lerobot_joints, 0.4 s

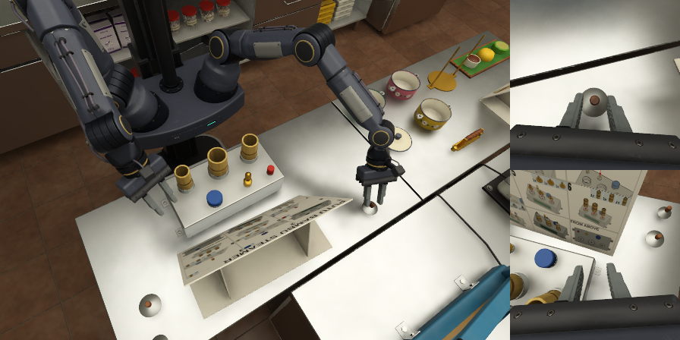R joints -49 14 -55 108 8 35 148, 497 -218 199, 47 17 -87, 34 -94 -1, 34. L joints 10 57 -15 54 25 40 124, 730 346 46, 53 -20 -82, -35 -94 0, 34. Torso joints 507. Base. Camera 861 -230 918, -41 31 -86, 52 85 6
{"right_j1.pos": -49.3, "right_j2.pos": 14.0, "right_j3.pos": -54.9, "right_j4.pos": 108.1, "right_j5.pos": 7.9, "right_j6.pos": 35.3, "right_j7.pos": 148.2, "right_grip.pos": 31, "left_j1.pos": 10.4, "left_j2.pos": 56.6, "left_j3.pos": -15.4, "left_j4.pos": 53.6, "left_j5.pos": 24.8, "left_j6.pos": 39.6, "left_j7.pos": 123.8, "left_grip.pos": 31, "t1.pos": 507.5, "forward.pos": 0.0, "left.pos": 0.0, "turn_left.pos": 0.0}

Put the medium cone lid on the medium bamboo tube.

{"right_j1.pos": -49.3, "right_j2.pos": 14.0, "right_j3.pos": -54.9, "right_j4.pos": 108.2, "right_j5.pos": 7.9, "right_j6.pos": 35.3, "right_j7.pos": 148.2, "right_grip.pos": 31, "left_j1.pos": 10.5, "left_j2.pos": 58.5, "left_j3.pos": -15.4, "left_j4.pos": 52.0, "left_j5.pos": 25.0, "left_j6.pos": 39.1, "left_j7.pos": 124.2, "left_grip.pos": 31, "t1.pos": 507.5, "forward.pos": 0.0, "left.pos": 0.1, "turn_left.pos": 0.0}
